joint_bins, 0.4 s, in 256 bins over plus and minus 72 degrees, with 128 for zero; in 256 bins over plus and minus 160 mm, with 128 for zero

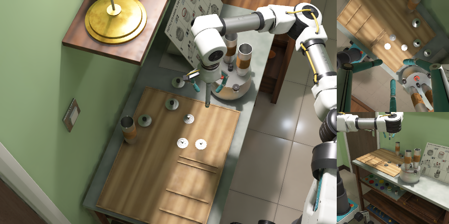R joints 91 69 -75 106 -86 105 -65, 445 -320 324, 1 -1 -100, 22 -97 1, 64, tips 0 -38 199, 33 19 200, -34 20 199. Torso joints 443. Base. Camera 277 489 1747, 17 -44 -88, -96 -29 -4

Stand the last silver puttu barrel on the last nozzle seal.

124 111 126 108 120 123 191 99 128 128 128 128 128 128 128 128 128 128 128 128 128
